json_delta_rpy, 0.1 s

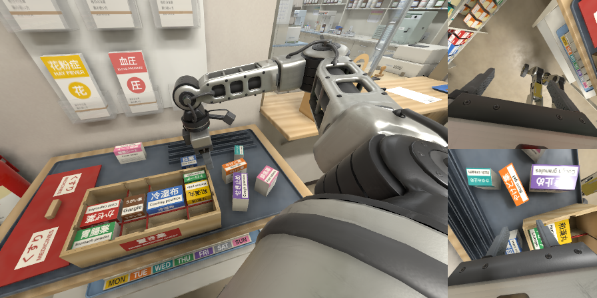R 385 -288 116, -9 -13 -99, -82 57 0, 57. L 289 349 195, 0 0 -100, 17 -99 0, 110. Base. Head -46 41. Camera 99 -61 464, 53 -55 -65, -72 -69 0

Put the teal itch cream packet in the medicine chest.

{"right": {"position": {"x": -2.1, "y": -26.9, "z": -0.2}, "rotation": {"roll": 1.7, "pitch": -1.2, "yaw": -3.3}, "grip": 0.54}}
